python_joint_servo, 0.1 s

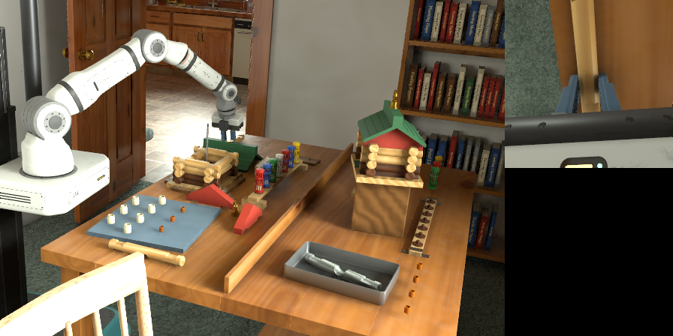R joints -57 56 68 9 43 148, 443 627 17, 4 26 -97, 99 -13 0, 24. Torso joints 417. Base. Camera 1018 -1492 654, -21 93 -32, 97 24 6
arm.servo_j([-0.990, 0.971, 1.182, 0.159, 0.755, 2.587])
arm.gripper.move(0.024)
torso.move(0.417)
base.move(0.000, 0.000, 0.000)

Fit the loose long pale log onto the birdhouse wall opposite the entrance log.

arm.servo_j([-0.986, 0.922, 1.194, 0.155, 0.792, 2.590])
arm.gripper.move(0.000)
